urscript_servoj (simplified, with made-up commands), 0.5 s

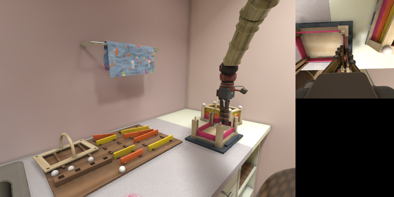R joints 47 36 26 70 0 49 -52, 502 -503 80, -1 1 -100, 10 -100 -1, 5. Torso joints 329. Base. Camera 115 313 351, 78 -60 -18, -61 -79 -1
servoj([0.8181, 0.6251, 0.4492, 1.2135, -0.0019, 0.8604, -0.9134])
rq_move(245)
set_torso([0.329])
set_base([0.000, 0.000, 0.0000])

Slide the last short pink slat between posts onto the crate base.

servoj([0.8173, 0.6458, 0.4661, 1.2117, -0.0016, 0.8168, -0.9122])
rq_move(220)
